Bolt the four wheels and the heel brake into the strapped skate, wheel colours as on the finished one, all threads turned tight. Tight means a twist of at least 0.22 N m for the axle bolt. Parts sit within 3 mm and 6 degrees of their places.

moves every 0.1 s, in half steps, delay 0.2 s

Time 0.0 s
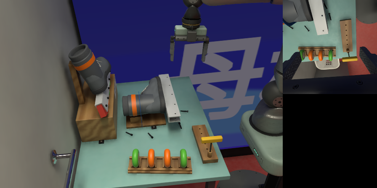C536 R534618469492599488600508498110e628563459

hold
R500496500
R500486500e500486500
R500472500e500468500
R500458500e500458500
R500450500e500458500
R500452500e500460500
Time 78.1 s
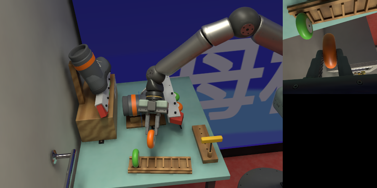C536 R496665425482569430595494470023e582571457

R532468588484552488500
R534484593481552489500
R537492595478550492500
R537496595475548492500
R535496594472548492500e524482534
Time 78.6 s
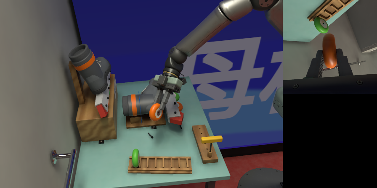C536 R504655449454561436567477430023e596556468

R534496595471548494500e519486533
R537496595470546495500e518492537
R537496598466544497500
R537496598464542498500
R538496596463542500500
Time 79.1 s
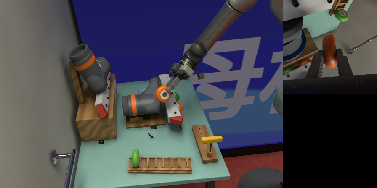C536 R515654475430548448529452417023e602553478

R537496595460540500500
R537496595458538503500
R537496598456536505500
R538502596458534506500
R538512596457534507500
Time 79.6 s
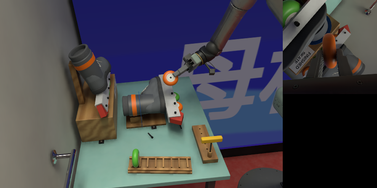C536 R525653503412530464500423436023e604555493

R537526592454532510500
R534542583453528512500
R526564568454526513500e477582578
R521580552457524513500e474596576
R513584537467518511500e479596567
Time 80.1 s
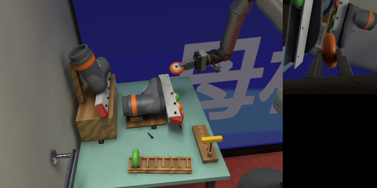C536 R535660528402510483494403477023e602571513

R511580530478510507500e486588554
R498562517489504504500
R485538508
R486516504500502500500
R496506502
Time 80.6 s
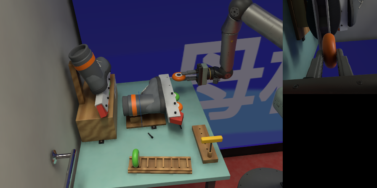C536 R537680536400500493500400500023e597591526

hold
hold
hold
R489500498
R476500495
